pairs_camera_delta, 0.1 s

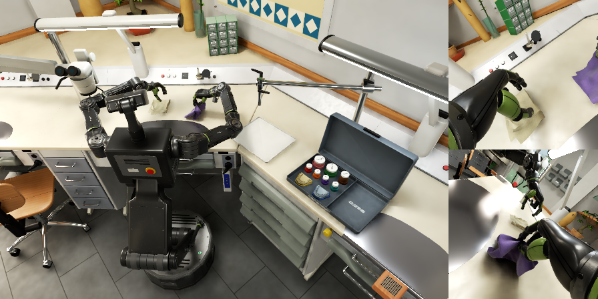R -171 -286 1905, -37 57 74, -90 -43 -12, 0, tips 18 47 121, 25 59 125, 2 50 122, -10 43 56, -22 41 51. L -402 -345 1942, 35 62 70, -31 78 -54, 52, tips 15 -14 125, 24 -80 126, 6 -81 125, -10 -40 66, -22 -39 59. Base. Camera 1235, -6 -70 -71

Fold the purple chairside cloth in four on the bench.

R: position x=+10 y=+2 z=+0 rotation rx=-0.1 ry=+0.0 rz=+0.0 thumb thumb_x=+2 thumb_y=+25 thumb_z=-14 index index_x=-5 index_y=-19 index_z=-8 middle middle_x=+3 middle_y=-9 middle_z=-6 ring ring_x=+0 ring_y=+0 ring_z=+0 little little_x=+0 little_y=+0 little_z=+0 | L: thumb thumb_x=+0 thumb_y=+0 thumb_z=+0 index index_x=+0 index_y=+0 index_z=+0 middle middle_x=+0 middle_y=+0 middle_z=+0 ring ring_x=+0 ring_y=+0 ring_z=+0 little little_x=+0 little_y=+0 little_z=+0 | base forward=+0 left=+0 turn_left=+0.0
